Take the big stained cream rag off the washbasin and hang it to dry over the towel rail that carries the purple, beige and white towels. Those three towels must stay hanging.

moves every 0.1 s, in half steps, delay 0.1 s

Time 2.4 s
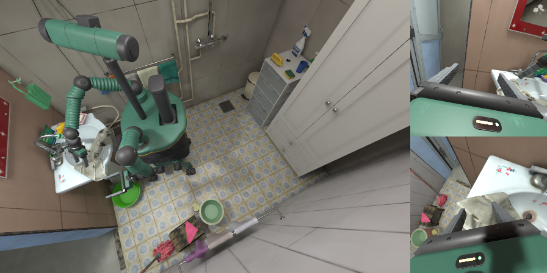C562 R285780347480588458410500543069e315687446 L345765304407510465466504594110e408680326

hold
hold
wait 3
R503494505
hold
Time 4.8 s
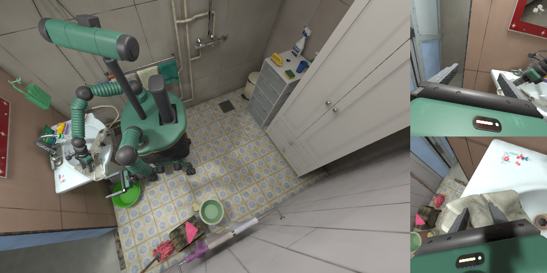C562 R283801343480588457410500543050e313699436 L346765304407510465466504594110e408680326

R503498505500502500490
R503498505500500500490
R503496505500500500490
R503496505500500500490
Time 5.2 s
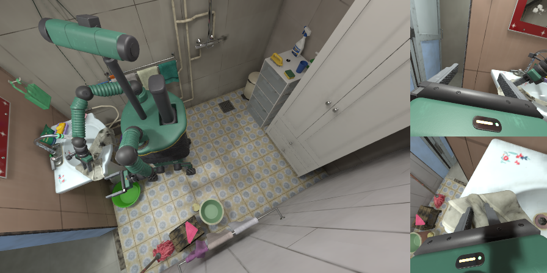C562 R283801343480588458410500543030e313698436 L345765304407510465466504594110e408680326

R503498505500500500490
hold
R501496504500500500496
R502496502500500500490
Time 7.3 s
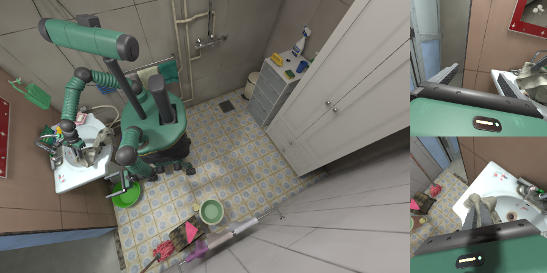C562 R287760358476590464404483523012e321675455 L345765304407510466466504594110e408680326

R507404560514478515500
R504406566514478513500
R501408569514478513500
R498412573514480513500
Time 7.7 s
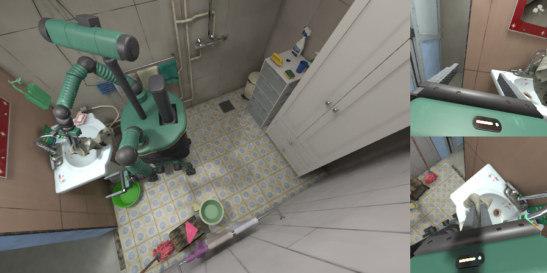C562 R288741370472591469404472506012e329665466 L345765304407510466466504594110e408680326

R494416576514480513500
R491418580514480511500
R489420581512480510500e533482553
R488424585512480512500e515494562
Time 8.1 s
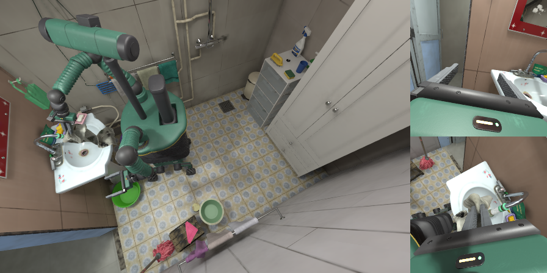C562 R286724386468591472407464490012e339659477 L346765304407509466466504594110e408680326

R483426588512482512500e511500563
R481428592512482510500
R481428590512482510500
R483430590512482510500
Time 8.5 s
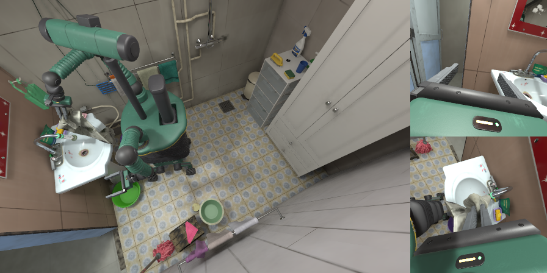C562 R282710404464590475413458475012e341660491 L345765304407510466466504594110e408680326

R483430590512482512500
R481430590512482512500e505510548
R481430590512482510500e507510540
R482432586512484510500
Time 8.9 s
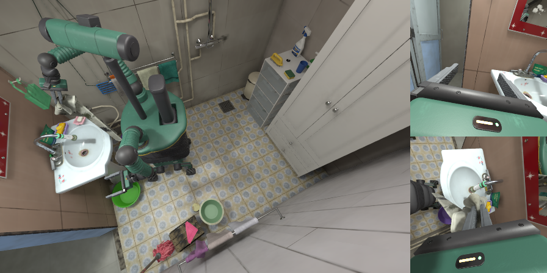C562 R278696422460589477420454461012e342662502 L345765304407510466466504594110e408680326

R483436580510486510500
R486450564509488508500
R490466545507492505500
R496482524503496505500
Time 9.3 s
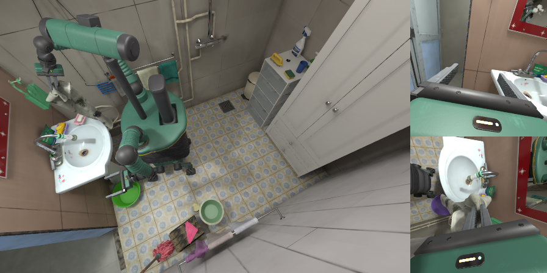C562 R275686435457588479426452452012e342664506 L346764304407510466466504594110e408680326

R500490510502498502500
hold
hold
hold
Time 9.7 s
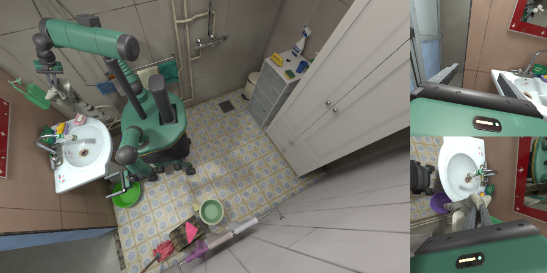C562 R275685436457588479427452451012e342664507 L346765304407510465466504594110e408680326

L502496502
R502488502e504488501 L502488502e500492498
R502474502e504472501 L502472502e500476498
R502458502e502460500 L502458502e500462500
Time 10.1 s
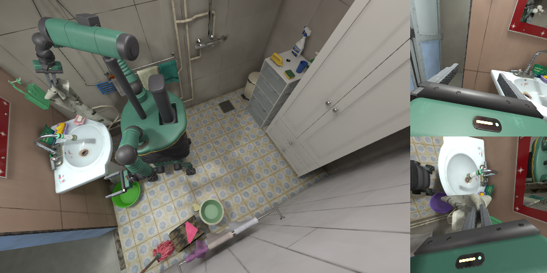C562 R275682436457588479427452451012e343661507 L345762304407510465466504594110e408677326

R501446504e499456496 L502448502e499450506
R501444504e499456496 L502444502e497448507
R502448502e500456498 L502446502e497450506
R502452502502498502500e500456500 L502450502e500456502
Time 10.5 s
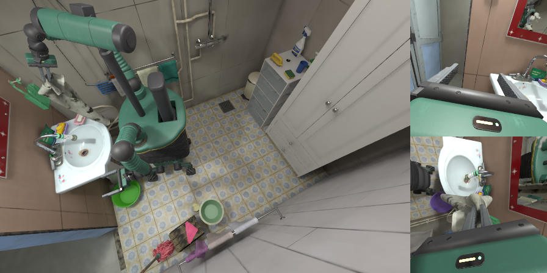C562 R275672436457588479427452451012e343652506 L346751304407510465466504594110e407667327

R502454502e500456500 L502454502e500458498
R502456502e500458502 L502456502e500460498
R501456504e500458502 L502456502e500460498
R501462504e501458504 L500460502e503464494
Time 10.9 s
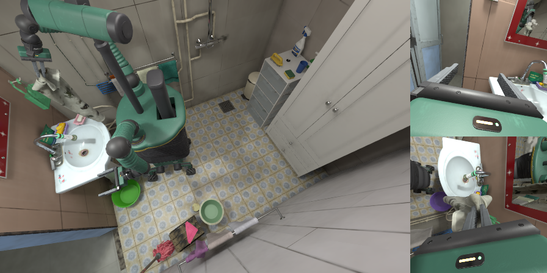C562 R275662436456587479428452451012e343643506 L346742304407510465466504594110e407658327

R501472504e500464508 L502472502e506476489
hold
R504496503 L502496502
hold
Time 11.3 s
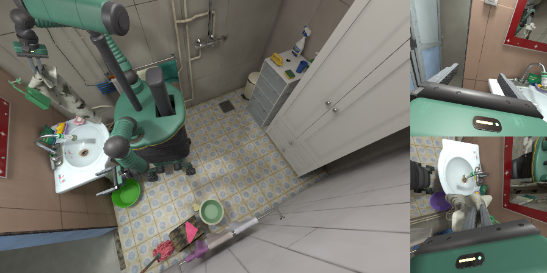C562 R275660436456587479428452451012e343638507 L346739304407510465466504594110e408655325

hold
hold
hold
hold
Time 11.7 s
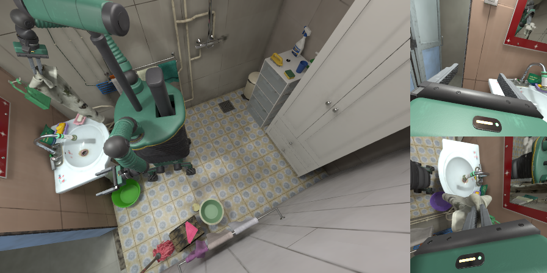C562 R275660436456587479428452451012e343638507 L345739304407510465466504594110e408655326

hold
hold
hold
hold
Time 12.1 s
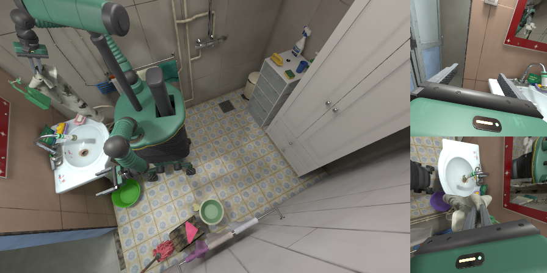C562 R275660436456587479428452451012e343638507 L345739304407510465466504594110e408655326

hold
hold
hold
hold
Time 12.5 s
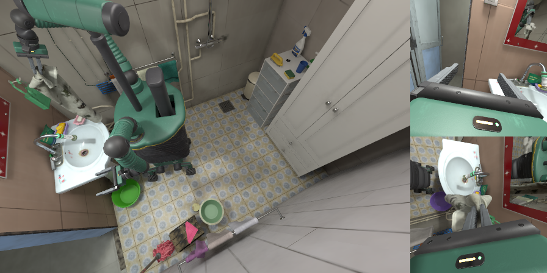C562 R275660436456587479428452451012e343638507 L345739304407510465466504594110e408655326

hold
hold
hold
hold
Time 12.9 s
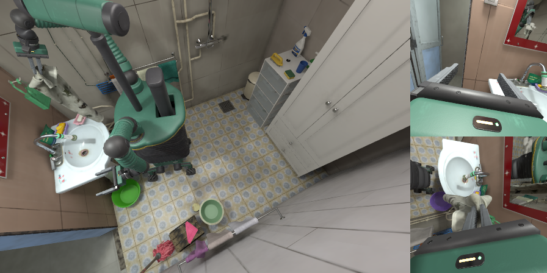C562 R275660436456587479428452451012e343638507 L345739304407510465466504594110e408655326

hold
hold
hold
hold
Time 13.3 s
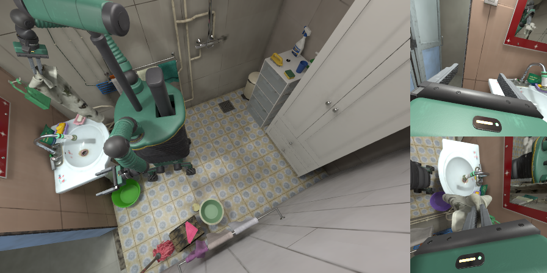C562 R275660436456587479428452451012e343638507 L345739304407510465466504594110e408655326

hold
hold
hold
hold
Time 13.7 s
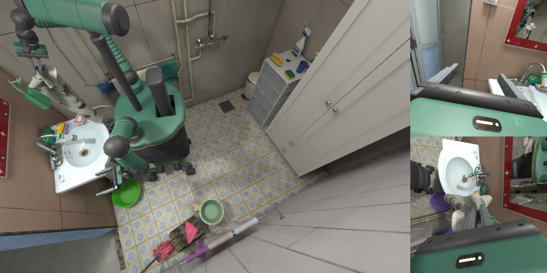C562 R275660436456587479428452451012e343638507 L345739304407510465466504594110e408655326

hold
hold
hold
hold
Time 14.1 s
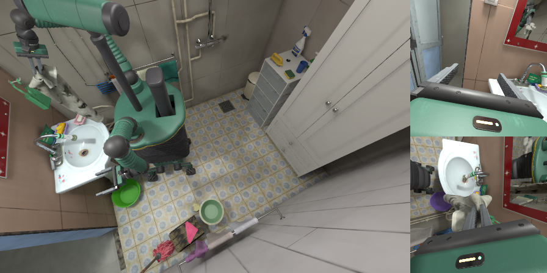C562 R275660436456587479428452451012e343638507 L345739304407510465466504594110e408655326

hold
hold
hold
hold
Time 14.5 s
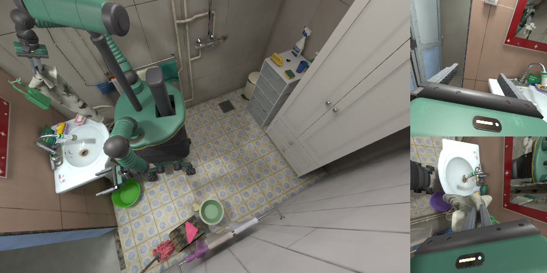C562 R275660436456587479428452451012e343638507 L345739304407510465466504594110e408655326

hold
hold
hold
hold
